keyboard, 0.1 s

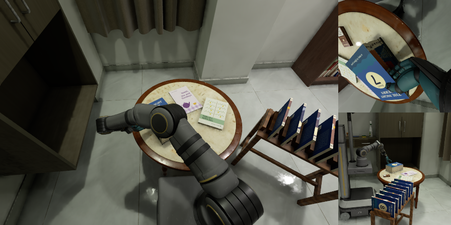R -108 662 447, 77 7 64, -5 100 -5, 22, tips 13 22 105, 20 57 105, 5 56 105. Base. Camera 1235, 0 80 60, 100 0 0

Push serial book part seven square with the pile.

> a3 r2 s3 x1
